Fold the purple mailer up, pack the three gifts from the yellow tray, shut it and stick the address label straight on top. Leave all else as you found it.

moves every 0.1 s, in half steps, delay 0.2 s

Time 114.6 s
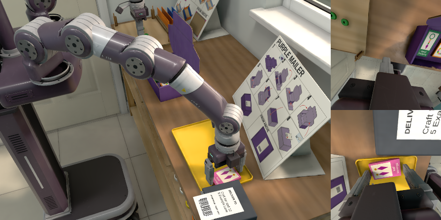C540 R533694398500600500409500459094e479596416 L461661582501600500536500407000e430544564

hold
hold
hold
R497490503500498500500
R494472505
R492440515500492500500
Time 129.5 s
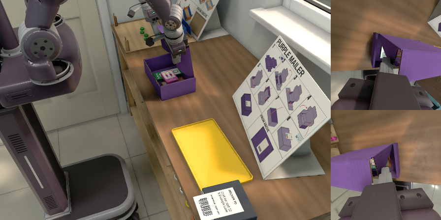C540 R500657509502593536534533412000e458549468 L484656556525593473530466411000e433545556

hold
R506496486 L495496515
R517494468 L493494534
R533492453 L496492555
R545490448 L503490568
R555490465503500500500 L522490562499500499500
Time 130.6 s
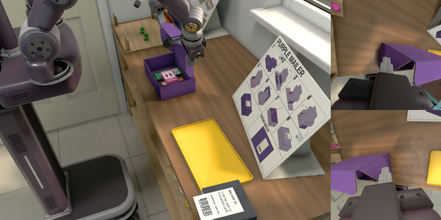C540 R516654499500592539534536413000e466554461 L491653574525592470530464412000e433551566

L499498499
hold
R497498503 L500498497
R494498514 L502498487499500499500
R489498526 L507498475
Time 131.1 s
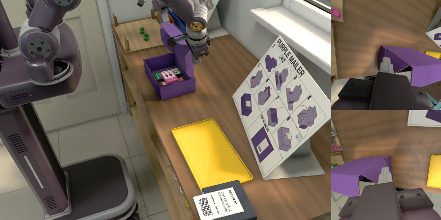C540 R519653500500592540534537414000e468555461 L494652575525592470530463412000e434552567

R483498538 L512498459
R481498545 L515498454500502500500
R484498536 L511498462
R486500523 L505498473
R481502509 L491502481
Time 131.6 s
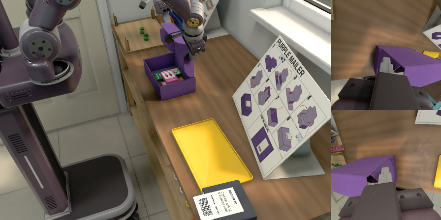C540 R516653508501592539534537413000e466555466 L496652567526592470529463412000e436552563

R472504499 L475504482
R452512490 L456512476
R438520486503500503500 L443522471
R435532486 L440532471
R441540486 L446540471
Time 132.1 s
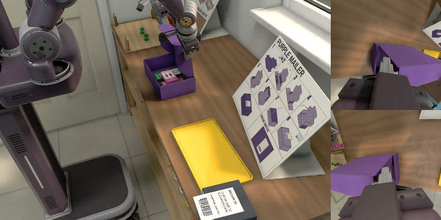C540 R510654509502592539534536413000e463552467 L493653563527592471529463412000e434549560

R445548488 L452548474
R451554491 L456552476
R462556494 L464554479
R469550496 L472548482
R477532499 L482532487
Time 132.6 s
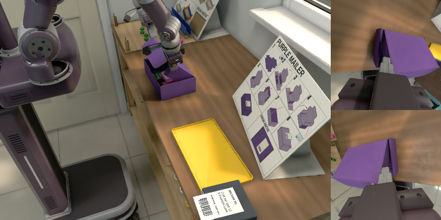C540 R496664504502592540533537413000e459553465 L479663558526592471529463412000e432550560

R484516501 L489516488
R490506504
R493502504
hold
hold
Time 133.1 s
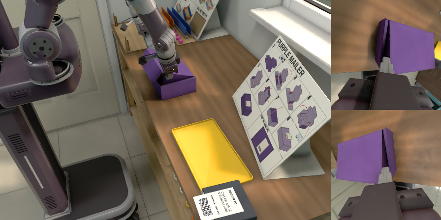C540 R492671503502592539533537413000e459558466 L475670556526592471529463412000e433554561

R501490501 L503488500
R510476496 L507472510
R523464481499498501500 L510454526500506500500
R533456462493498501500 L510438537503514500500
R532462438479498503500 L502428531510528502500
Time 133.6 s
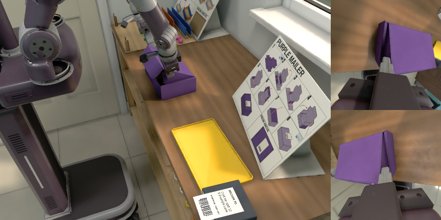C540 R494668502501592539533537413000e459556465 L476666558525592470528463411000e432553561

R525472418469498504510 L492424515517542504513
R517482403463494504500 L490430495520554504500
R514486397462490500524 L494442476520562504524
R516490399469486496500 L502460458517566504500
R518492410476484495506 L509476448515568502523
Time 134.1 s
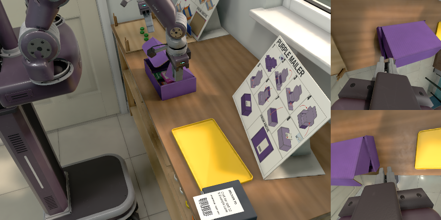C540 R500661486497598520535520409010e462548460 L476649563516595474501474404013e427541558

R514496430482488495500 L515488440515568502500
R509496454489492497500 L520498436513568502516
R502496476494496497500 L524506434510566502500
L528510433508566503513
L530516432508564503500
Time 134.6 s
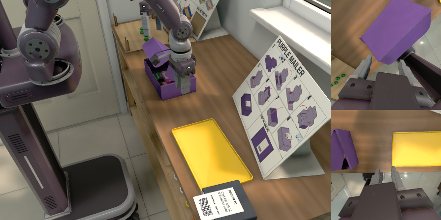C540 R505659464500600501546501411030e462546455 L480644547499599486437488423076e430538546

L528518436507558502505
L520512451504544502500
L513506469503528500500
L505502485500514500500
hold
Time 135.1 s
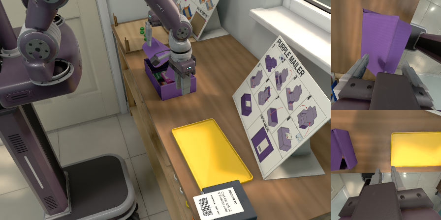C540 R505659464500600500546500411030e462546455 L487648531490599496408490463094e439546534

hold
hold
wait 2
L497498503
hold
hold
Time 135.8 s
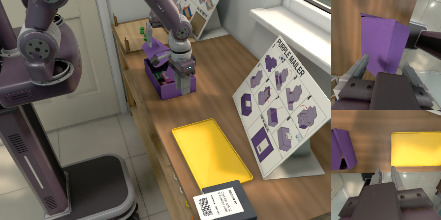C540 R505659464500600500546500411030e462546455 L488648530490599496406489467094e440547532

hold
L499514501
L499532501501498499500
L499542501
L497546500
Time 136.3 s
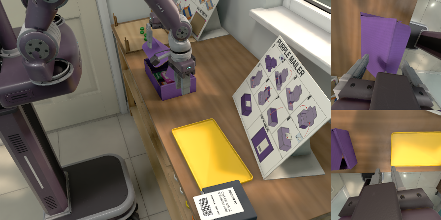C540 R505659464500600500546500411030e462546455 L488650530490599496406490466094e440547533

L494546500500500500500
L492542500501500499488
L492536500502500493500
L493532498506500486484
L496528501509500478500
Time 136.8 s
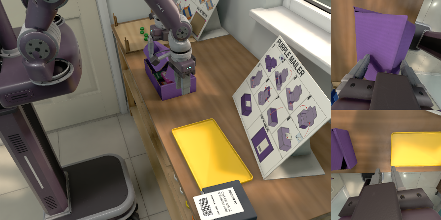C540 R505659464500600500546500411030e462546455 L487663530491600497407491465082e444555532

L499524501511500474492
L500522503510500475500
L496524501508500479500
L493522498505500487500
L492520497502500496500
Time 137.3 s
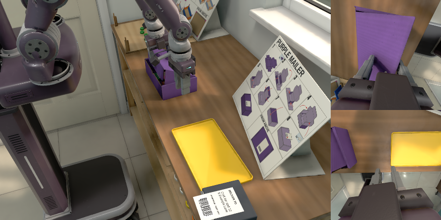C540 R504659464500600500546500411030e462546455 L487670530512599505407513466066e442554530

L492512497
L494506500
hold
hold
L492502500500500500511
L487504498501500499528
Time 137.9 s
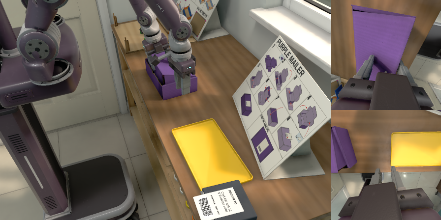C540 R505659464500600500546500411030e462546455 L486673530517598506408518466066e442556528

L483510496500500500500
L483514496499500501500
L485522498497500506500
L486532497498500510500
L490528498
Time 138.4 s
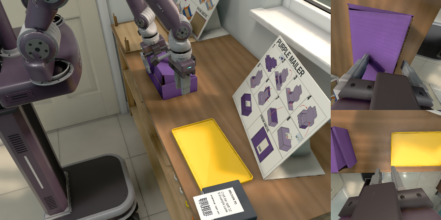C540 R505659464500600500546500411030e462546455 L484675529518598506408519466094e441556528

L494516500498500504500
L496506501
L496502501
hold
hold
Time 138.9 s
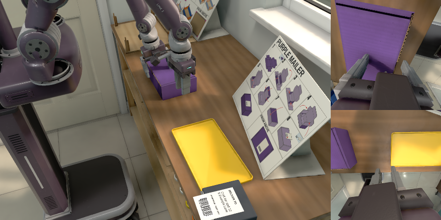C540 R505659464500600500546500411030e462546455 L483680529514599505407515466094e444560528

R503500497499498499500
R516504482497496494500
R540508452495492486500
R567514416491484476500
R587518382487476466500
R599518354483468458500e531528425 Le501504501
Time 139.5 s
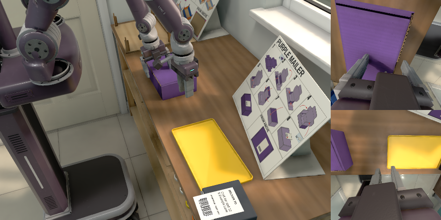C540 R509660459505600499549496413030e464547452 L483680529514599505407515466094e444560528

R601514329479462454500
R588512315475454449500
R567506313474448448500
R540498316472444449500
R503496332472442449500
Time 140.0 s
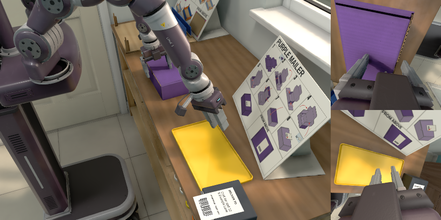C540 R534666418543590492566462435030e471556430 L483680529514599505407515466094e444561528

R465496358475444449500
R433494385478448452500
R406490407482456457500
R393486425486466461500
R389482439487474466500
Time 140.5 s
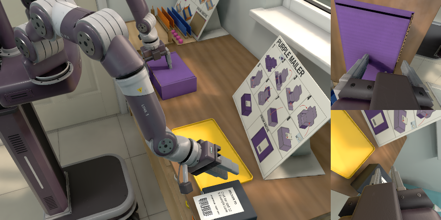C540 R533667377579561507562423484030e460571395 L483680529514599505407515466094e444561528

R397480450489482470500
R412480464492488477500
R434486476495492483500
R459490488496494490500
R480494496
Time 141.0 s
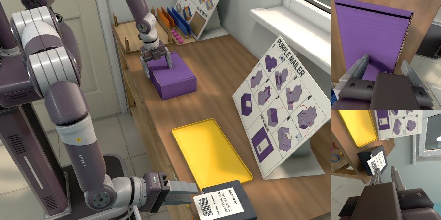C540 R506663360590538520538408505030e438578377 L482680529514599505407515466094e444561528

R494496500500500497500
hold
hold
hold
hold
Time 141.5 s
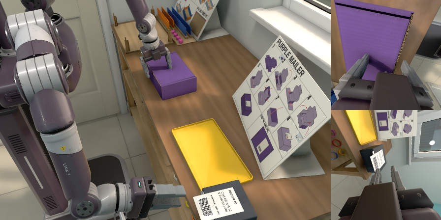C540 R501662359592534522533406508030e434580375 L482680529514599505407515466094e444561528

hold
R498496504
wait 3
R506514503502500493500e506526489 L500480503498500507500e500502500
R515532505504500483500 L504460507495500510478
R525552507505500473500 L514450515493500510500
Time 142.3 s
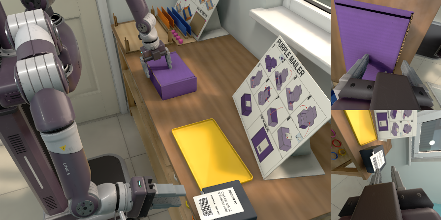C540 R501662359592533522532406508030e434580375 L482680529513599505407514466094e444561528

R529562508507500469500 L522450526491500508460
R529554511505500473500 L530456535490500507471
R529536511504502480500e508558509 L532462541490500504463e510488537
R525518510503502489500 L529468544489500502500
R521508508502502493495 L528470545490500501486
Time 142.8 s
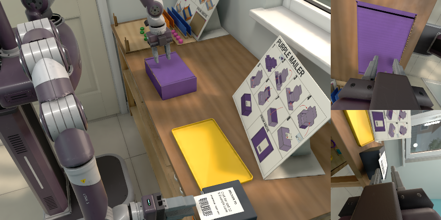C540 R509676361596511524511401503030e438605374 L488668535505600498406504465028e443555534

R511502503 L520474557493500501500
R503498500500502500484 L508478571496500501500
R499498501500500500500 L496482585497500500500
R499498501500500500492 L489484594
L485490581
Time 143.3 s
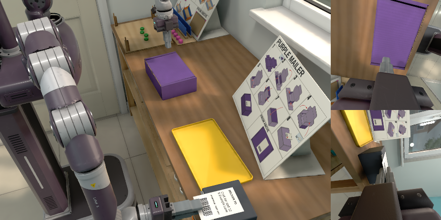C540 R513678362597507523507400501008e441612375 L493661551504599491406500465000e444554545

L489494559
L495496529
hold
L499498501
hold
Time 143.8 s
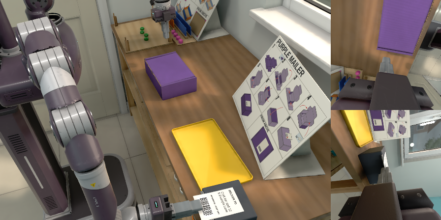C540 R513678362597507523507400501000e441612375 L491659567504599490406500465000e441555556

R499496501
R496490501
R494482500
R487466498499500501500
R479450501497500503500 L496498501
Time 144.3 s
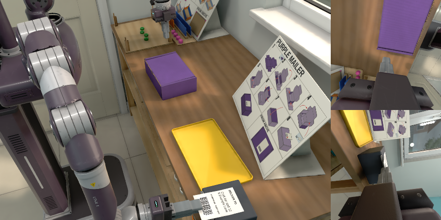C540 R513678362597507523507400501000e441611375 L492659567504600491406500465000e441555556

R477440510497500506500
R478438526498498510500
R479452557
R481470588498496504500
R480484608498496504500
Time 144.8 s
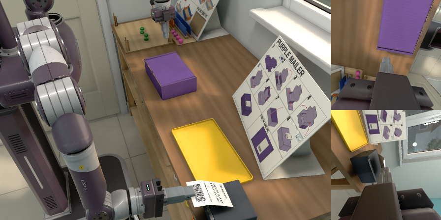C540 R508664365597513522513401503000e440593373 L491659567504600491406500465000e441554556

R481494621
R481498627500496500500
R482498625500494500500
R481498627501494501500
R479498625501496501500
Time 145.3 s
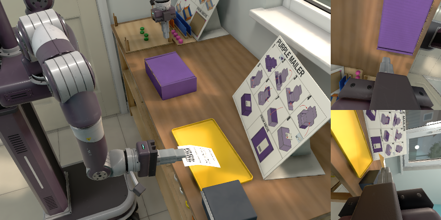C540 R504662392596517524516401504000e446583380 L491659567504600491406500465000e441555555

R479498625499496501500
R481498624499496501500
R481500624501496501500e573528591
R481498627501496501500e580532617 Le503500500
R481500627
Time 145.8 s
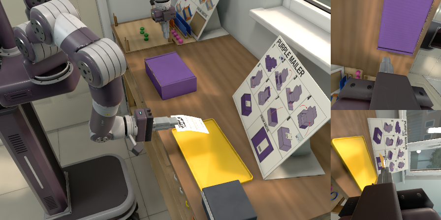C540 R498662429594520527519402506000e459585395 L491659567504600491406500465000e441554555

R481502624500498503500e550520693 Le500504500
R479500625500496503500e512502726
R479498628e466486741
R478498626499498501500e421474727
R479498625500498503500e393466694
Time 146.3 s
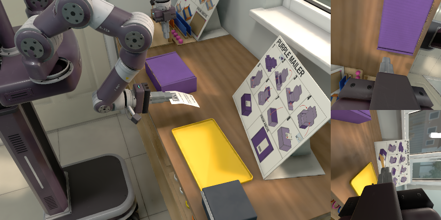C540 R494663463593523530521403507000e474590441 L492659567504600491406500465000e441554555

R479498625e389466660
R479498622500498503500
R481498624
R482498622501498504500
R481498615500498506500
